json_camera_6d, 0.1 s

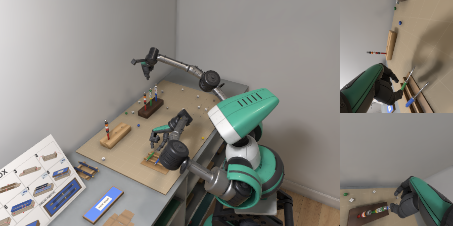R -137 -216 1732, 2 74 67, -38 -61 70, 12, tips 15 28 124, 15 66 126, 6 43 74, -10 40 66, -21 39 60. L -72 176 1512, -32 95 -1, 87 29 -41, 11, tips 15 -29 124, 16 -66 125, 6 -43 74, -10 -40 66, -22 -39 59. Base. Camera 1092, 1 -81 -58
{"right": {"position": [-0.137, -0.216, 1.732], "rotation": [-0.926, 0.267, -0.265, -0.376, -0.613, 0.695], "gripper": 0.012, "thumb": [0.015, 0.028, 0.124], "index": [0.015, 0.066, 0.126], "middle": [0.006, 0.043, 0.074], "ring": [-0.010, 0.040, 0.066], "little": [-0.021, 0.039, 0.060]}, "left": {"position": [-0.072, 0.176, 1.512], "rotation": [0.384, 0.137, 0.913, 0.865, 0.292, -0.408], "gripper": 0.011, "thumb": [0.015, -0.029, 0.124], "index": [0.016, -0.066, 0.125], "middle": [0.006, -0.043, 0.074], "ring": [-0.010, -0.040, 0.066], "little": [-0.022, -0.039, 0.059]}, "base": [0.000, 0.000, 0.000]}

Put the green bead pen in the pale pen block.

{"right": {"position": [-0.137, -0.216, 1.732], "rotation": [-0.927, 0.267, -0.265, -0.375, -0.611, 0.697], "gripper": 0.012, "thumb": [0.015, 0.028, 0.124], "index": [0.015, 0.065, 0.126], "middle": [0.006, 0.044, 0.074], "ring": [-0.010, 0.041, 0.066], "little": [-0.021, 0.039, 0.060]}, "left": {"position": [-0.082, 0.186, 1.512], "rotation": [0.385, 0.136, 0.913, 0.865, 0.292, -0.408], "gripper": 0.011, "thumb": [0.015, -0.028, 0.124], "index": [0.015, -0.065, 0.125], "middle": [0.006, -0.043, 0.074], "ring": [-0.010, -0.040, 0.065], "little": [-0.021, -0.039, 0.059]}, "base": [0.000, 0.000, 0.000]}
